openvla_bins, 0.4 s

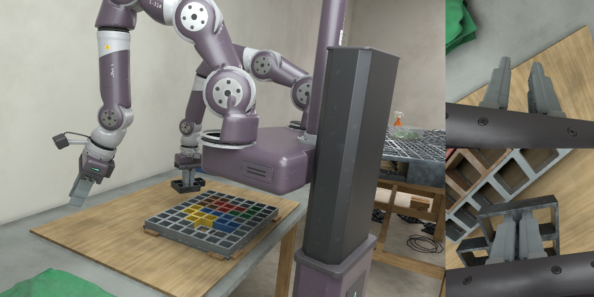R -128 139 1273, -6 97 21, -86 6 -51, 8. L -348 116 827, -49 84 22, -35 -43 83, 25. Base. Camera 496, 8 -98 -21

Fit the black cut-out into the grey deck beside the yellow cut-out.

152 147 47 124 215 146 0 128 128 128 128 128 128 67 128 128 128
